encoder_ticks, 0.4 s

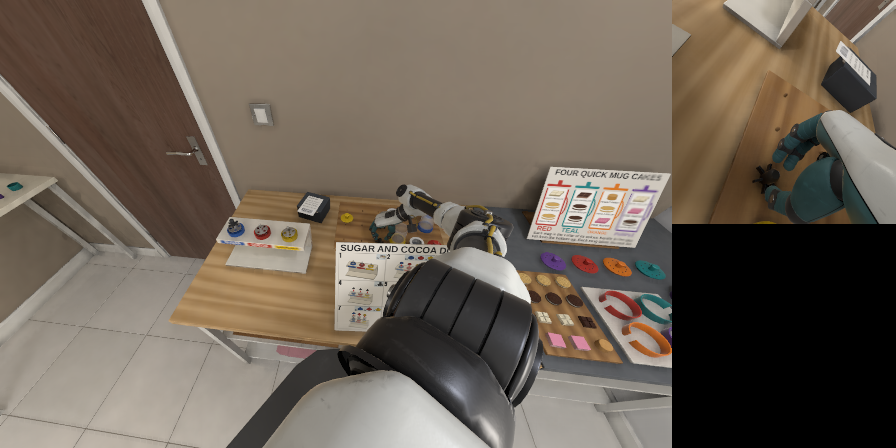R joints -9 64 57 112 -54 -77, 289 -631 49, 0 0 -100, 90 44 0, 24, tips 15 27 124, 23 66 125, 6 66 125, -10 40 66, -21 39 59. Torso joints 455. Base. Head -49 47. Camera 42 -68 757, 45 -51 -73, -75 -66 0
1948,2780,2695,3318,1436,1170,24,15,27,124,23,66,125,6,66,125,-10,40,66,-21,39,59,455,0,0,2048,1491,2581

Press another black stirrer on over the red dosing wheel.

1998,2742,2645,3275,1414,1145,15,15,32,124,23,62,125,6,62,125,-10,40,66,-21,39,59,455,0,0,2048,1491,2581
